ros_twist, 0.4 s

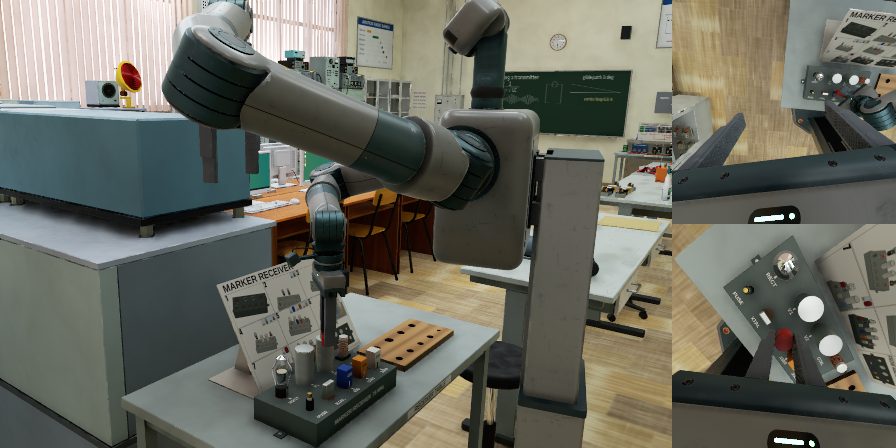R 364 60 180, -1 0 -100, 58 -81 0, 27. L 454 301 579, 0 0 -100, 0 -100 0, 128. Base. Camera -97 1180 709, 36 -91 -21, -93 -37 2

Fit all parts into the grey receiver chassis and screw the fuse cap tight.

right_twist: {linear: {x: -0.004, y: 0.192, z: -0.082}, angular: {x: 0.00, y: 0.00, z: 0.79}}
right_gripper: {position: 0.015}
left_twist: {linear: {x: 0.000, y: 0.001, z: 0.000}, angular: {x: 0.00, y: 0.00, z: 0.00}}
left_gripper: {position: 0.128}
cmd_vel: {linear: {x: 0.000, y: 0.000}, angular: {z: 0.000}}
